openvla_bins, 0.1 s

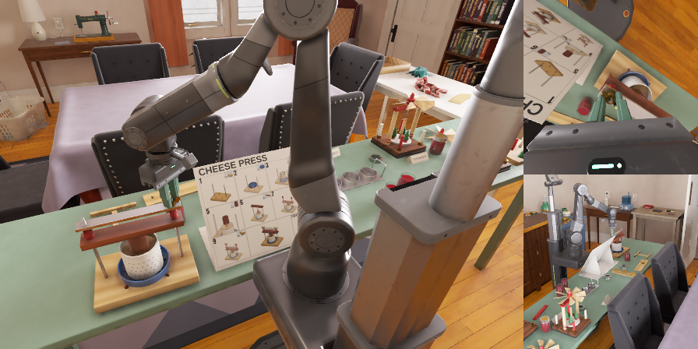R -226 63 778, -2 83 56, -48 49 -73, 18. Base. Camera 731, 1 -83 -56

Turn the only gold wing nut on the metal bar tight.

128 128 128 128 128 128 134 128 128 128
